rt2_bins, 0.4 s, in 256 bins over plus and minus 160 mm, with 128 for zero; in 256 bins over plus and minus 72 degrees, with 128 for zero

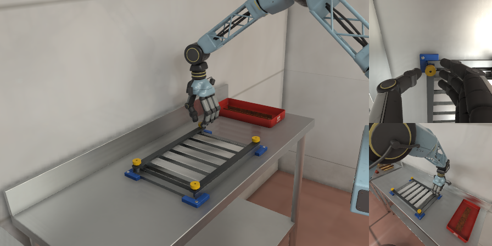R 785 -241 79, -3 1 -100, -97 23 4, 42, tips 0 -34 176, 30 31 178, 0 31 178, -30 32 178. Camera 169 1003 665, 45 -80 -40, -88 -47 -5

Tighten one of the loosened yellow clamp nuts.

0 129 128 119 128 128 127 237 128 133 127 128 125 127 128 125 127 128 125 127
